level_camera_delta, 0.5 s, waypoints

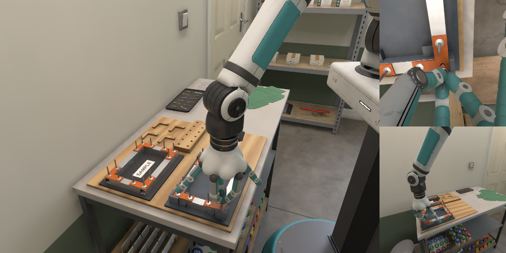R 64 482 502, 0 100 0, 10 0 -99, 0, tips 0 -6 146, 100 -33 140, 6 6 148, -6 7 147, -100 -33 140. Base. Camera 560, -1 50 87, 100 3 0

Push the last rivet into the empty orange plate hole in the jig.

R499512501500499500500t500506496i501500500m495492494r504494496l499500500 B500500500
